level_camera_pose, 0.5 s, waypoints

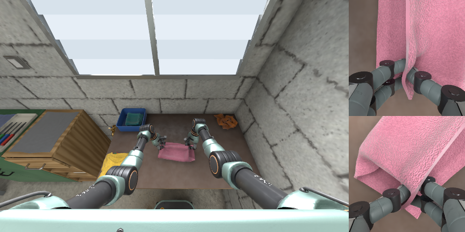R 112 814 372, -17 96 -24, -57 10 82, 0, tips 0 -3 141, 12 5 144, -12 5 144. L -88 823 389, 34 94 0, -10 4 -99, 0, tips 0 6 146, 12 -5 147, -12 -5 147. Base. Head 0 50. Camera 858, 0 77 64, 100 0 0
R528703343483596476443510582000t500500500i500500500m500500500 L478706347534594500490504401000t500500500i500500500m500500500 B500500500 E500500

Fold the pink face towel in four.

R528700342483593466442518579000t500521487i500481489m500482491 L478706347534594500490504401001t500466477i500526485m500526484
